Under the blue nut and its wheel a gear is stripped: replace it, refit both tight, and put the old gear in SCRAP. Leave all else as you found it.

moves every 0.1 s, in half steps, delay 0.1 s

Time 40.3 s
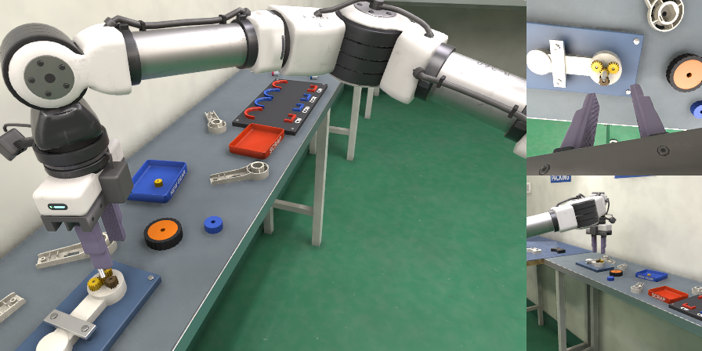C534 R448587338500600500513500599036e529537376

R498510494500526500500
hold
R500502500
hold
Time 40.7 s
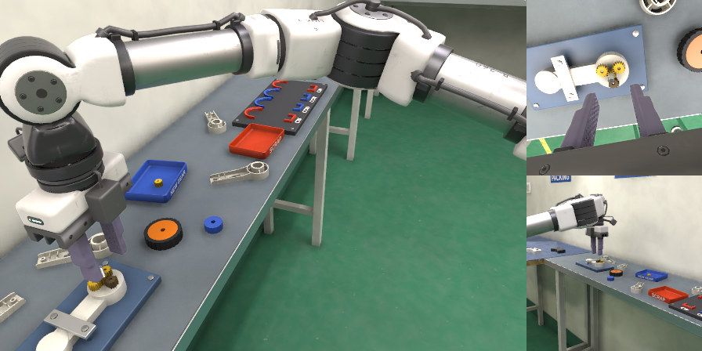C534 R448589336501600500534500594036e528537374

hold
R500522500500504500487
R500542500500506500500
R500550500500506500500
R500536500
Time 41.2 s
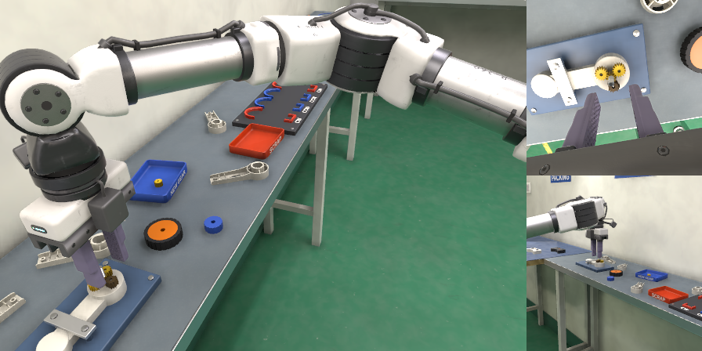C534 R448593336501600500536500593027e528539375

R500520500
R500508500
hold
hold
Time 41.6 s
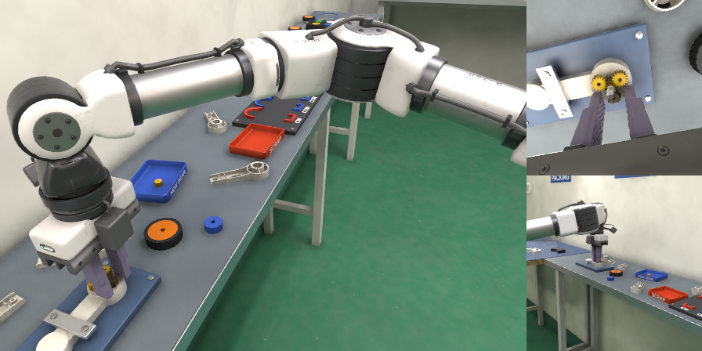C534 R448598336500600500537500593023e528542376

R500498500500500500492
hold
hold
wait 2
R500500500500500500494
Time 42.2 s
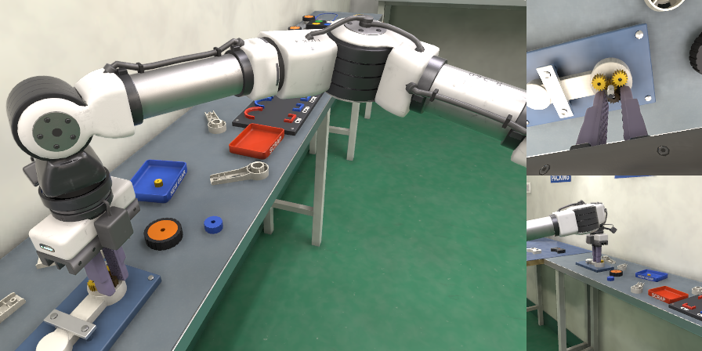C534 R448598336500600500537500593015e528542376

hold
R500500500500500500495
hold
R500500500500500500495
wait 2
R500486500
R501470502e504482499
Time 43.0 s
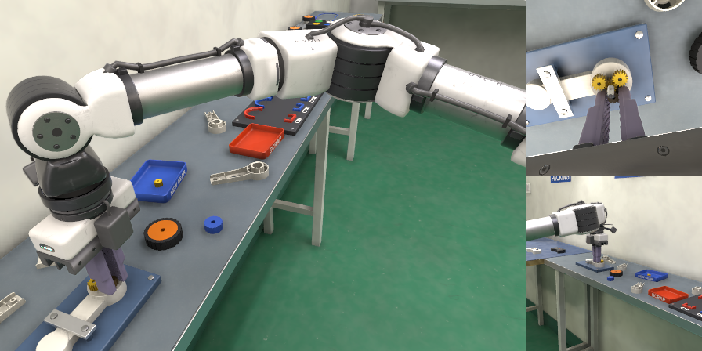C534 R448598336500600500537500593012e528542376

R507448512e512470504
R513440531e523468515
R527456563e539478537
R539484590e557490556
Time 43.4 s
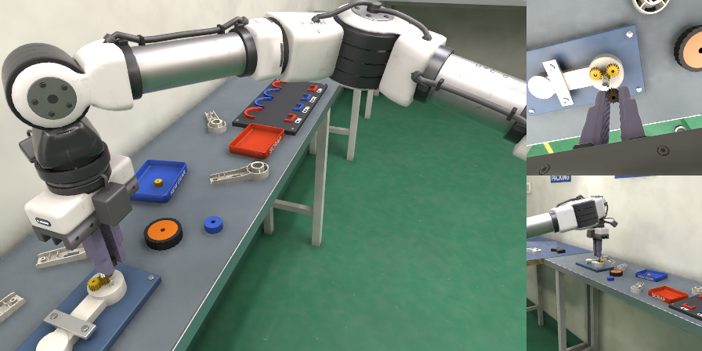C534 R449589338500600500537500593012e530537377

R547502606e566502565
R548506608e567504561
R548508608e567504555
R546508609e565504549
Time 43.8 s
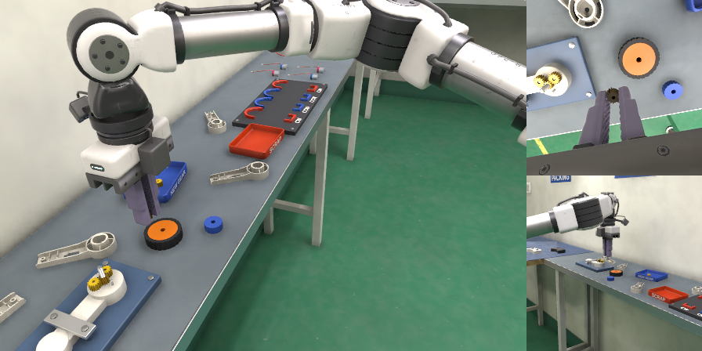C534 R458588358500600500537500593012e542537388

R548508608e565506544
R547506606e566506540
R547508606e562508535
R546506609e560508531
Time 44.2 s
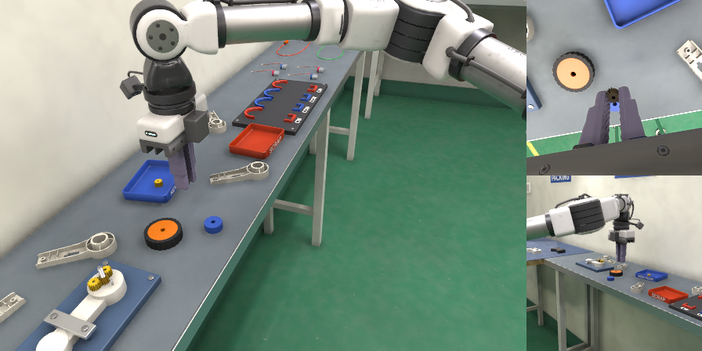C534 R467589380500600500537500593012e555538398

R548508608e555508527
R548506608e553506523
R548508608e550508520
R546508609e544506516
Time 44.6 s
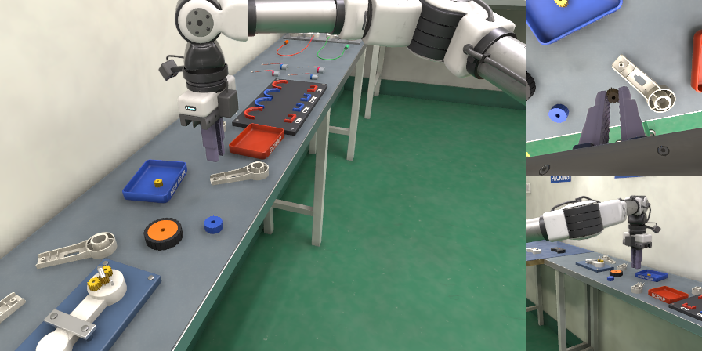C534 R477591401500600500537500593012e567539403

R545508607e539510514
R547508606e532510512
R546512604e531512510
R544518597e520510508
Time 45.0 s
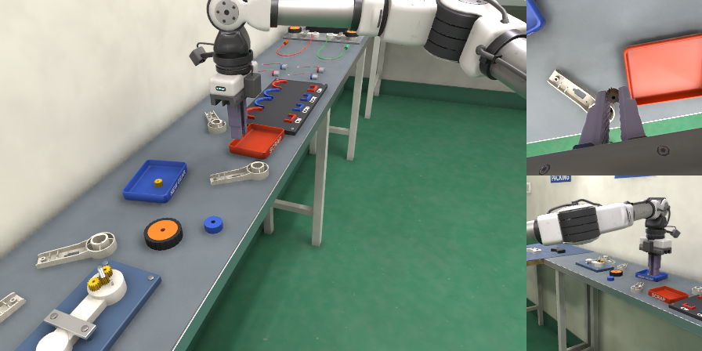C534 R487592423500600500537500593012e575541406

R529526568
R516532537
R505524513
hold
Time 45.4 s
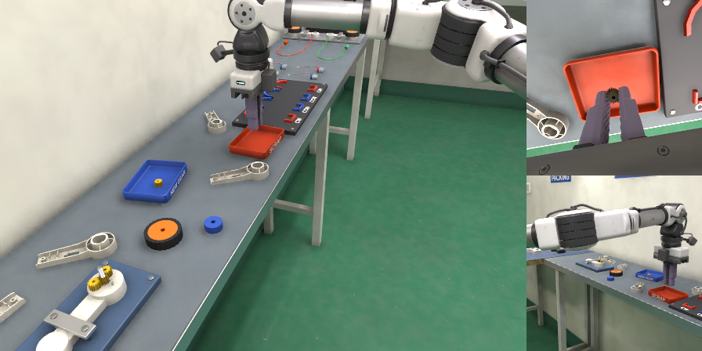C534 R493597438500600500537500593012e578544408

hold
hold
R499518498
R501534497
R502538499
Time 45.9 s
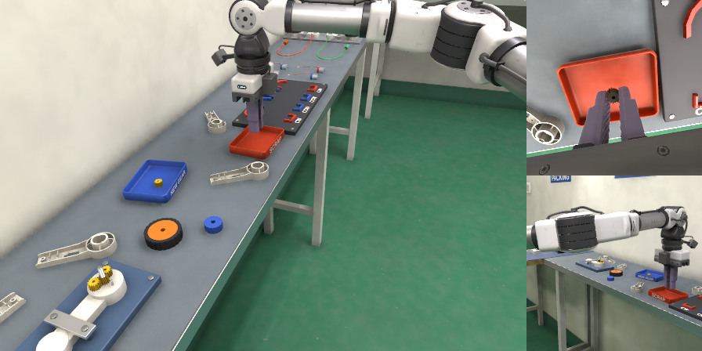C534 R494599438500600500537500593012e578545408

R500528500
R500516500
hold
hold
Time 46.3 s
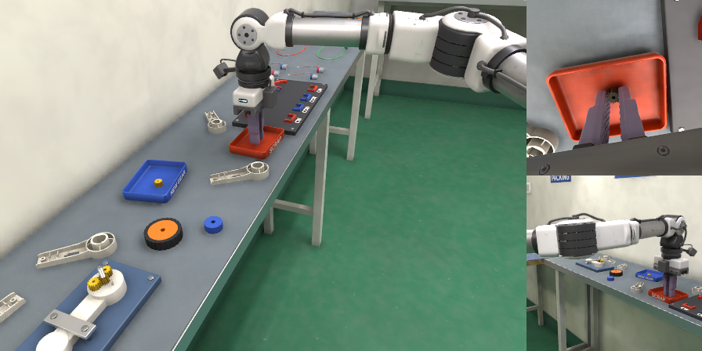C534 R494605438500600500538500593012e579549408

R500500500500500500511
hold
hold
hold
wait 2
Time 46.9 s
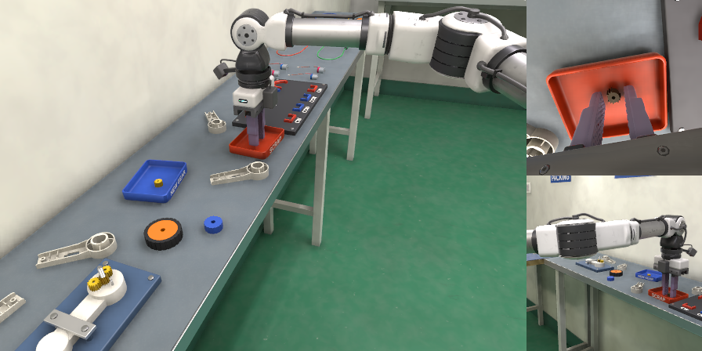C534 R494605438500600500538500593023e579549408

R500496500
R500478500
R497458497
R475442479e479468490
R451440458e456464484
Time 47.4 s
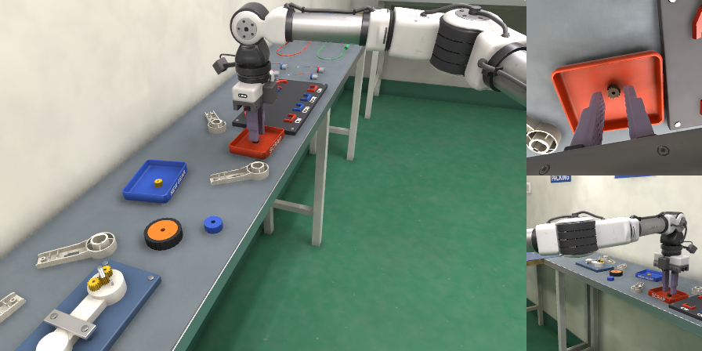C534 R494601438500600500538500593023e578547408

R424458438e436474476
R414484427e422490473
R407498421e418500468
R407500421e419502464
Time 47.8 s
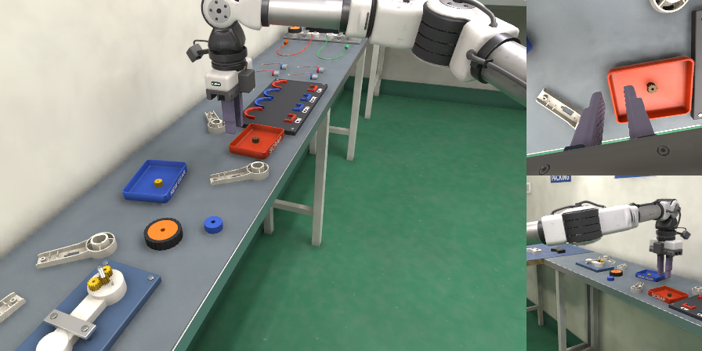C534 R480593427500600500537500593023e567542404

R406500422e416504456
R406502422e413504449
R408506423e413506442
R417510430e421508441
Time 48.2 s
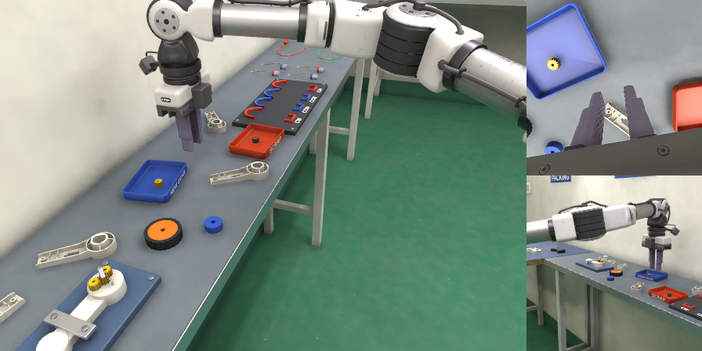C534 R461593411500600500538500593023e549543395

R439522450
R466530472
R486524490
R495510498
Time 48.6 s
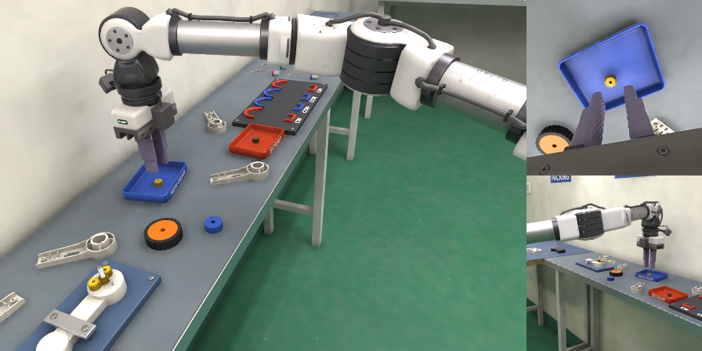C534 R449597400501600500537500593023e537545386

hold
hold
hold
R502516499
R504532499
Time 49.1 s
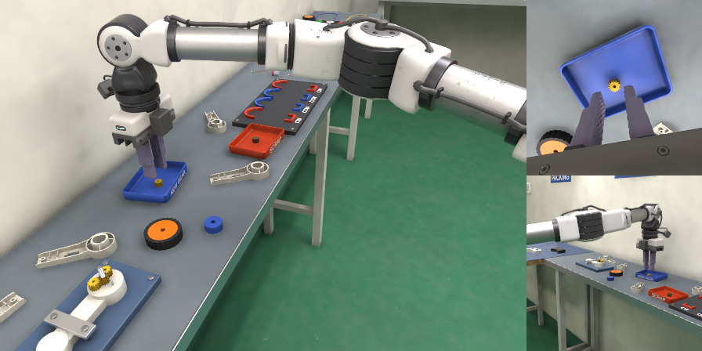C534 R448598400500600500538500593023e536546386

R503540501
R501532502
R500516500
hold
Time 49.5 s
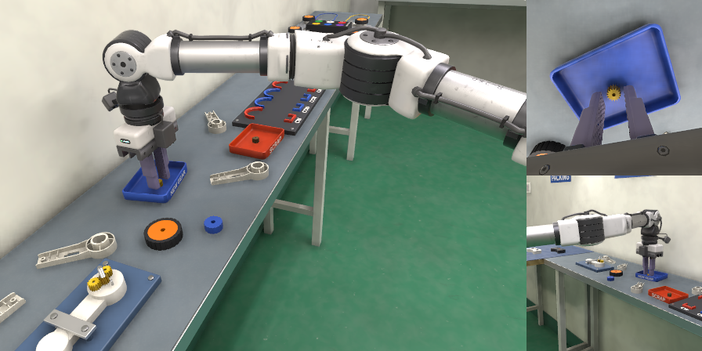C534 R448605400500600500538500593023e537549387

R500500500
R500500500500500500492
hold
hold
hold
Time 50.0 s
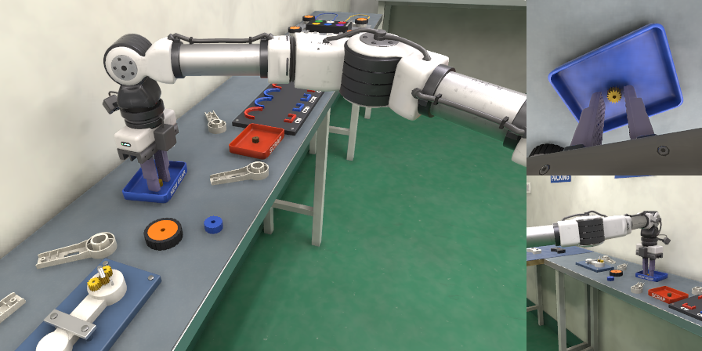C534 R448605400500600500537500593023e537550387

R500500500500500500494
hold
R500500500500500500495
hold
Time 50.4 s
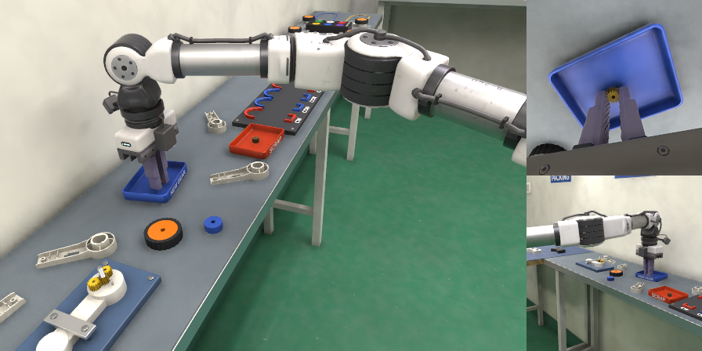C534 R448605400500600500537500593012e537550387

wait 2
R500478500
R501456496
R500436470500502500500e502462495
R500434436500504500500e502458495
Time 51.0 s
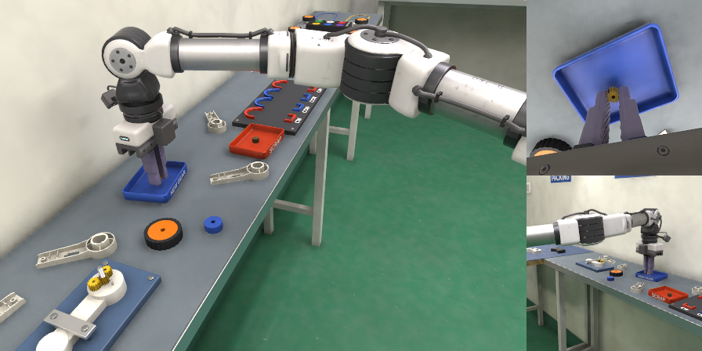C534 R448601400500600500538500593012e537548387

R500450406500508500500e502464495
R500472389500508500500e500480494
R501484380498510501500e493488492
R500486377498510501500e488486485
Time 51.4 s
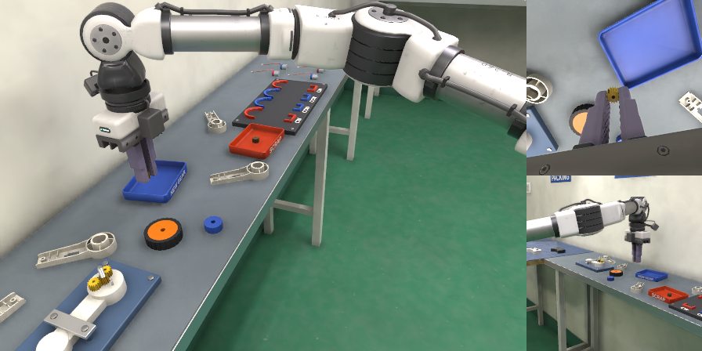C534 R448591383500600501542500591012e538541386

R501488379500510500500e482486479
R501488379499510498500e477488472
R501490379497508499500e474490469
R501492380498508501500e471492466
